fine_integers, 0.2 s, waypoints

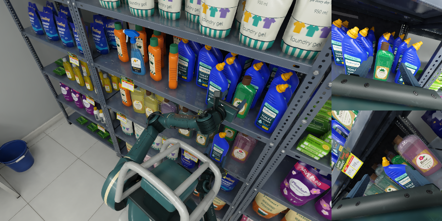R 511 -2 236, 99 11 5, 12 -80 -59, 100. L 533 1 608, 99 -13 -6, -13 -99 -2, 74. Base. Camera -144 -125 1168, 58 40 -71, 57 -82 -1
51081,-204,23592,-17974,4723,-18284,10000,53258,77,60800,22250,-1634,20981,7400,0,0,0

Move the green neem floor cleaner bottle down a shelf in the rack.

51101,-192,23572,-17975,4721,-18286,10000,56831,376,61401,22154,-1821,20893,7400,2,-2,0
